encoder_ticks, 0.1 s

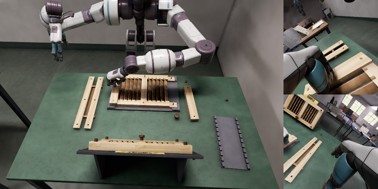R joints 32 70 37 134 77 -100 30, 501 -459 279, 0 0 -100, 100 0 0, 119, tips 21 -14 152, 30 130 154, 6 130 155. L joints 116 29 -92 111 91 -49 -11, 584 -139 63, -2 -3 -100, 0 100 -3, 0, tips 30 -54 100, 26 -60 154, 8 -54 93. Torso joints 378. Base. Camera 1493 81 1055, -64 -3 -76, -4 100 0
2410,2839,2471,3568,2924,906,2388,119,21,-14,152,30,130,154,6,130,155,3363,2383,997,3314,3088,1493,1925,0,30,-54,100,26,-60,154,8,-54,93,378,0,0,2048

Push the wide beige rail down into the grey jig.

2410,2840,2469,3567,2924,908,2388,119,21,-13,152,30,130,154,6,130,155,3361,2380,997,3308,3088,1492,1922,0,30,-55,100,25,-62,155,8,-54,93,377,0,0,2048
